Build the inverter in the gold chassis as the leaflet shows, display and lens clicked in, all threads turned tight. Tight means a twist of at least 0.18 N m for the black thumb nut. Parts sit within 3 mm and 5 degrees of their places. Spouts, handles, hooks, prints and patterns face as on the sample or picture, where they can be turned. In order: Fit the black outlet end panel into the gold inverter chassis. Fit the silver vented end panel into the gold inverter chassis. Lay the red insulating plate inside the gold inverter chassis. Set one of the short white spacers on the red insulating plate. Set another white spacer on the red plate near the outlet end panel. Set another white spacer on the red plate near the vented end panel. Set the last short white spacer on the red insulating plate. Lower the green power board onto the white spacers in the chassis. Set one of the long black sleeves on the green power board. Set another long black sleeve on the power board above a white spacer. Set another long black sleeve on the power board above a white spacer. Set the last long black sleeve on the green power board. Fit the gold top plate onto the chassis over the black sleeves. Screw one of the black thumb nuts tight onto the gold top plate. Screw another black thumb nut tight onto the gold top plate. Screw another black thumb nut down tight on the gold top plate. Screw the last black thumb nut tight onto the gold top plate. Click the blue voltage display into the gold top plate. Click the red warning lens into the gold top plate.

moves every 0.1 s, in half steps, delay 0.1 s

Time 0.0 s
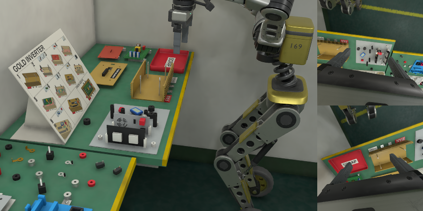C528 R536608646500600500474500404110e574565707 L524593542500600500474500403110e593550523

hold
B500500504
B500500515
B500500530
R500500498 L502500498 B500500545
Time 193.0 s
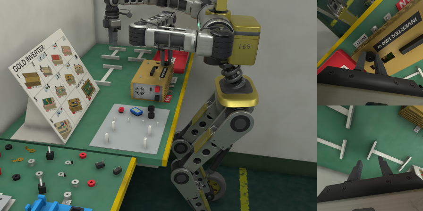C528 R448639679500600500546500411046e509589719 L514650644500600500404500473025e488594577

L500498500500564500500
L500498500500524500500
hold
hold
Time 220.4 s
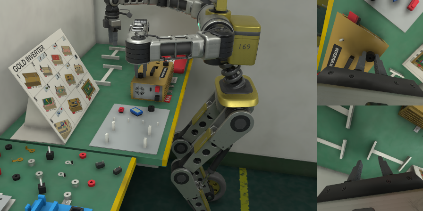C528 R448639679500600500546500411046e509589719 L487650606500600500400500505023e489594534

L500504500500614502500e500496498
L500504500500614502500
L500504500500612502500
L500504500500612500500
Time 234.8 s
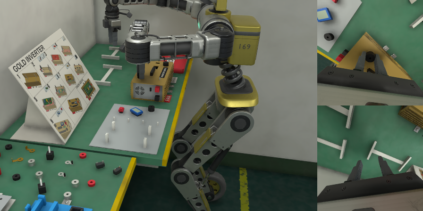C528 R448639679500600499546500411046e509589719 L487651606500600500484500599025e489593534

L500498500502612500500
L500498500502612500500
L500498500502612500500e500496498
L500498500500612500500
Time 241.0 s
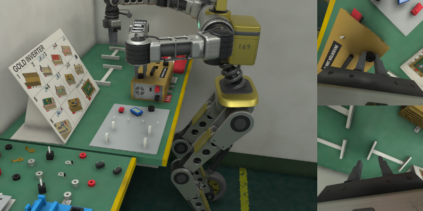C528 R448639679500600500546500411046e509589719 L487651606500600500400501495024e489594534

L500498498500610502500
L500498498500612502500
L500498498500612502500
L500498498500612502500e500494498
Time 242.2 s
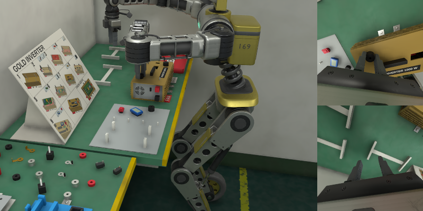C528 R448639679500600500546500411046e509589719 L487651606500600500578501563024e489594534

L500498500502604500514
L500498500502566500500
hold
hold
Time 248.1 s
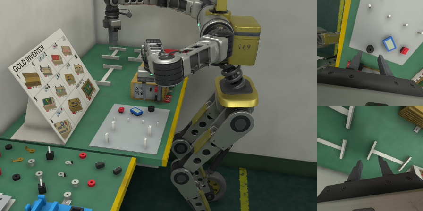C528 R448639679500600500546500411046e509589719 L500661569500600500400500495046e513597499

L498514498
L500504500
hold
hold
L500500500
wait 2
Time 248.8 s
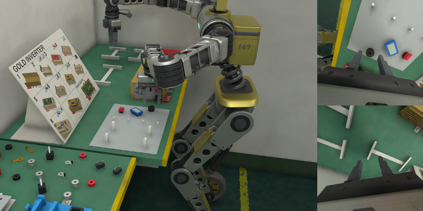C528 R448639679500600500546500411046e509589719 L500663569500600500400500494046e514598499

L500506500500488500500
L500510500500476500500
L500516502500472500500
L498520502500474500500
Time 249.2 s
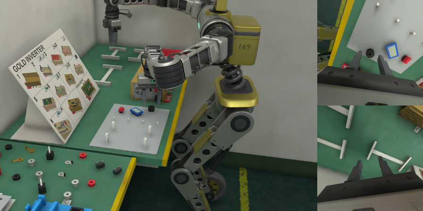C528 R448639679500600500546500411046e509589719 L500666569500600500402500478046e513599499

L498524500500484500500
L500526500
L500518500
hold
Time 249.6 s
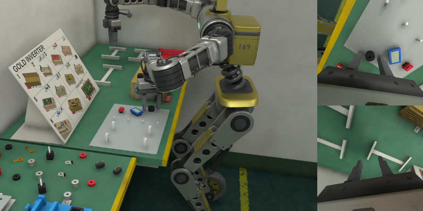C528 R448639679500600500546500411046e509589719 L500670569500600500404500473046e513601499

hold
L500498500500500500460
L500498500500500500460
L500500500500500500460
L500500500500500500490
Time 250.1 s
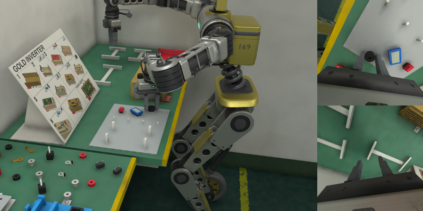C528 R448639679500600500546500411046e509589719 L500670569500600500404500473024e513601499

L500500500500500500490
L500500500500500500490
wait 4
L500484500
L500464500
L502442502500494500500
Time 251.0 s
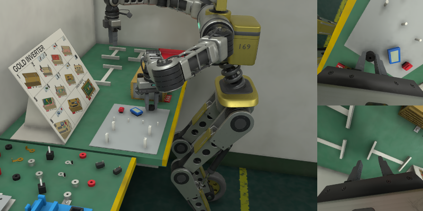C528 R448639679500600500546500411046e509589719 L500666569500600500404500473024e513600499

L502430506500486500500
L505438518500466500500
L505454528500446500500e471476525
L507468534500434498500
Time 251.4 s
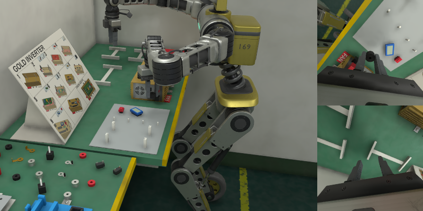C528 R448639679500600500546500411046e509589719 L501652573499600500416499445024e510594501

L509474536500428498500
L509478538500424500500
L507480538500424500500
L507482538500426500500
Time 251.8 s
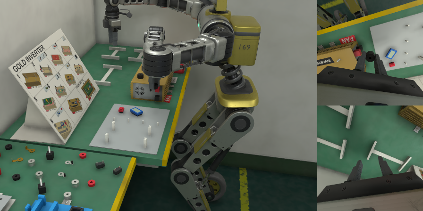C528 R448639679500600500546500411046e509589719 L503647582500600499458499409024e503592509

L509484538502426500500e473484535
L509486538502424500500
L509486536500424500500
L509486536500426500500
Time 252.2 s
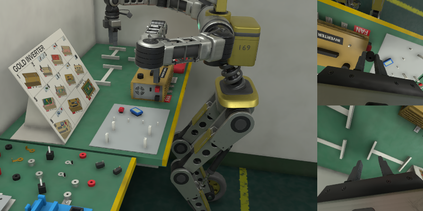C528 R448639679500600500546500411046e509590719 L505645589500600500506500400024e497589517

L507486538502426500500
L507486538502424500500
L509486538500424500500
L509486536500426500500
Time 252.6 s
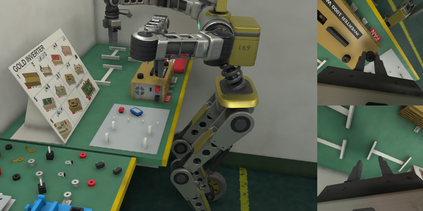C528 R448639679500600500546500411046e509590719 L506642597500600500559500419024e492586526

L507490534502432500500
L505502526502448500500
L505518516500468500500
L502530506500486500500
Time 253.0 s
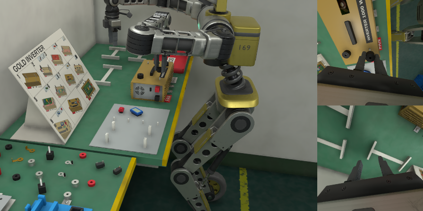C528 R448639679500600500546500411046e509590719 L508642603499600500585501448024e490585533

L500532502
L500522500
L500510500
L500502500500500500500
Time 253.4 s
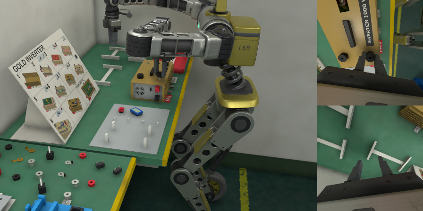C528 R448639679500600500546500411046e509590719 L508647603499600500586501449024e489588533

hold
L500500500
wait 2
L500504500
L498508500
L498514500
L500520500
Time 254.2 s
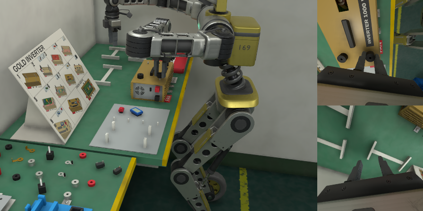C528 R448639679500600500546500411046e509590719 L508649603500600500586501449024e489589533

hold
L500506500
hold
hold
L500506500500546500500
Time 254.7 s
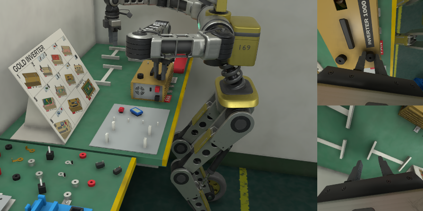C528 R448639679500600500546500411046e509590719 L508650603500600500586500449024e489590533

L500506500500592500500e500496502
L500506500500610500500
L500506500500612500500
L500504500500612500500
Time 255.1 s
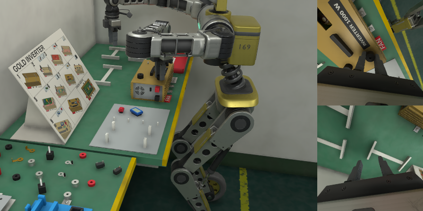C528 R448639679500600500546500411046e509589719 L507650603500600500529500404024e489589533

L500504500500614500500
L500504498500614500500
L500504498500612500500e502498504
L500504498500612500500
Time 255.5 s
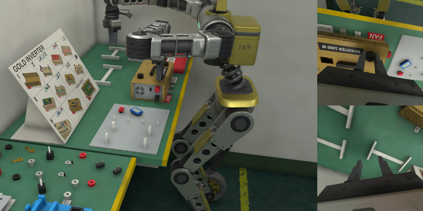C528 R449639679500600500545500411046e509590719 L508650603500600500448500414024e489590533

L500504498500614500500
L500504498500614502500e500498504
L500504498500612500500
L500504498500612500500
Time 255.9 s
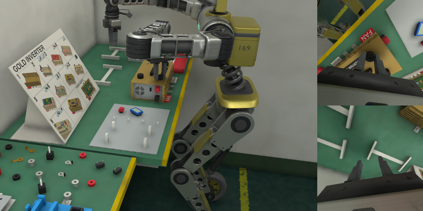C528 R448639679500600499546500411046e509589719 L508650603500600500404500471024e489589533

L500504498500612502500
L500504498500614502500
L498504498500614500500e500498498
L498504498500612500500
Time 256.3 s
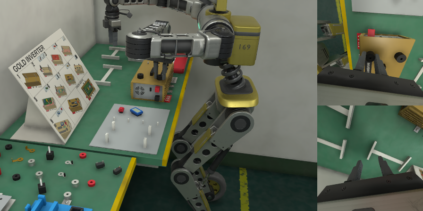C528 R448639679500600500546500411046e509589719 L508650603500600500415500552024e489590533

L498504498500612502500
L498504498500612502500
L498504498500612500500
L498504498500614500500
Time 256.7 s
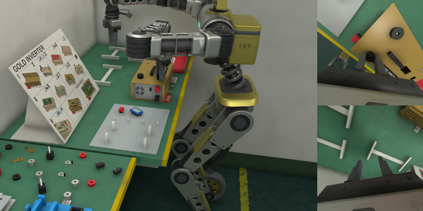C528 R448639679500600500546500411046e509589719 L508650603500600500481500598024e489590534

L498504498500614502500
L498504498500612500500e502496500
L498504500500612500500
L498504500500612500500
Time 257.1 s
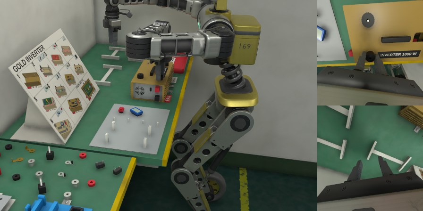C528 R449640679500600500545500411046e509590719 L508650603500600500560500580024e489589534

L498504500500614500500e498500496
L498504500500614500500
L498504500500604500514
L500504500500564500500
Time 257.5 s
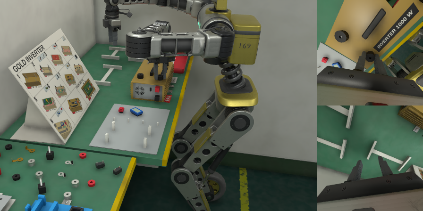C528 R449639679500600500546500411046e509588719 L508650603500600500600500508024e489589533

L500504500500524500500
L500500500
L500498500500492500500
L500498500500452500500
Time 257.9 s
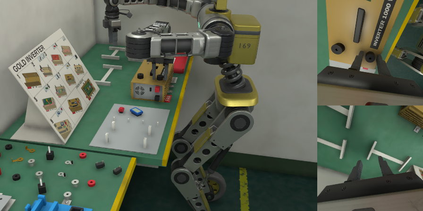C528 R448639679500600500546500411046e509588719 L508651603500600500599500489038e489590534

L500500500500412500500
L500500500500392500500e500498498
L500500500500388500500
L500500500500388500500
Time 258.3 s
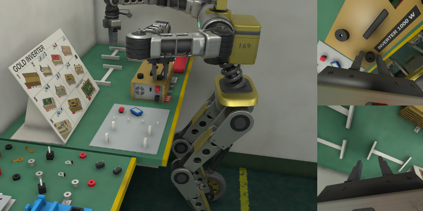C528 R448639679500600500545500411046e509589719 L508651603500600500586500552038e489590533

L500500500500388500500
L500500500500388500500e500496498
L500500500500390500500
L500500500500390502500
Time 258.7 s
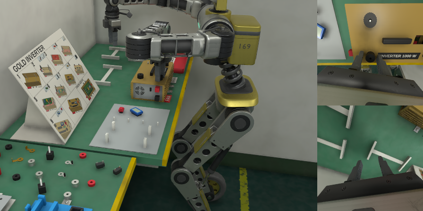C528 R448639679500600500546500411046e509589719 L508650603500600500519500598038e489590533

L500500500500388500500
L500500500500388500500e500496500
L500500500500388500500
L500500500500388500500
